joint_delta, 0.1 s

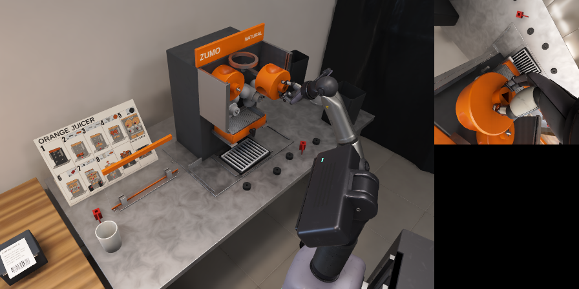R joints 141 93 93 87 76 89 2, 415 -565 1126, 96 -27 3, 2 -5 -100, 29, tips 13 19 104, 20 61 105, 6 60 105, -8 36 47. Torso joints 602. Base. Camera 74 435 1775, 40 -62 -68, -85 -53 0

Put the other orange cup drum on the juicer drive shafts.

R496492494489500486500485t501526491i498484496m500487496r500500500 B500500500
